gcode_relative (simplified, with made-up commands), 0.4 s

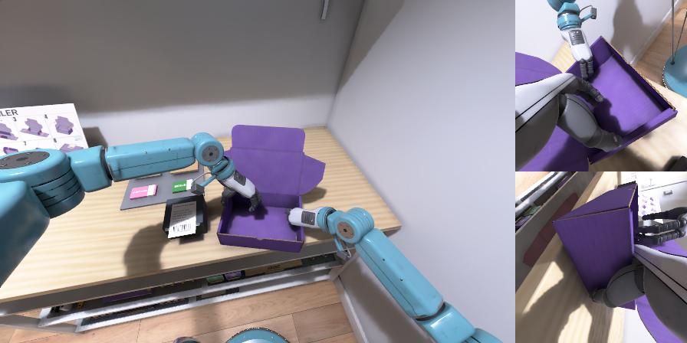R 481 -137 822, 59 -8 -80, 16 99 2, 6, tips 15 36 124, 21 58 124, 4 57 125. L 475 60 897, 3 21 -98, 4 98 21, 69, tips 15 -6 125, 21 -89 125, 4 -90 125. Base. Head 0 46. Camera 137 0 1396, 70 0 -72, 0 -100 0

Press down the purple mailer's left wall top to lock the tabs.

T1 G91 G1 X10.6 Y0.1 Z6.5 A0.2 B0.9 C-1.0 S0.0
T1 M100 (thumb) 0.0 1.1 -0.6
T1 M100 (index) 0.0 -1.0 -0.5
T1 M100 (middle) 0.8 -1.7 -0.8
T2 G91 G1 X5.9 Y50.5 Z34.9 A-6.5 B0.5 C9.3 S69.7
T2 M100 (thumb) 0.4 2.1 -0.3
